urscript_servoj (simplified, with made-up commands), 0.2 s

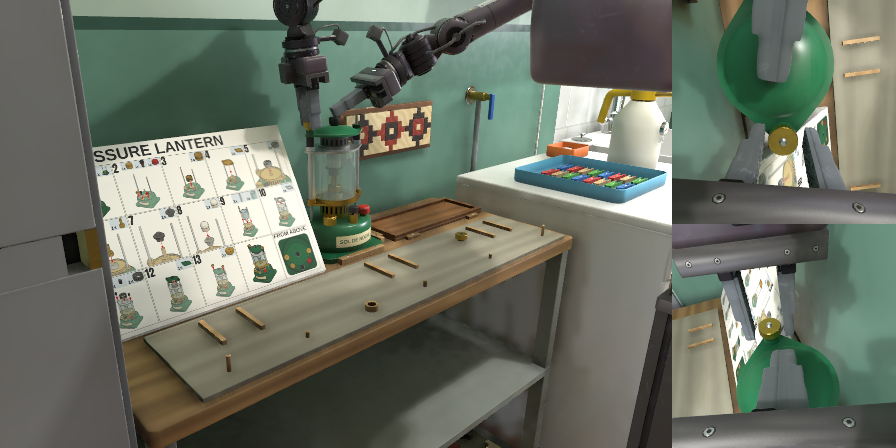R joints 93 37 -119 91 -3 18 -98, 585 26 291, 25 84 -48, 96 -29 0, 0. L joints 111 14 -128 72 -58 34 -132, 588 92 275, -2 -12 -99, -97 22 0, 33. Torso joints 835. Base. Camera -243 740 433, 72 -61 -33, -65 -76 0
right: servoj([1.6287, 0.6446, -2.0733, 1.5936, -0.0520, 0.3087, -1.7091])
right: rq_move(255)
left: servoj([1.9331, 0.2389, -2.2385, 1.2515, -1.0140, 0.5874, -2.3023])
left: rq_move(179)
set_torso([0.835])
set_base([0.000, 0.000, 0.0000])

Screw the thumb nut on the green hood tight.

right: servoj([1.6272, 0.6414, -2.0785, 1.5898, -0.0602, 0.3093, -1.7083])
left: servoj([1.8824, 0.3046, -2.1100, 1.2921, -1.0949, 0.4350, -1.8452])
set_base([0.000, 0.000, -0.0001])
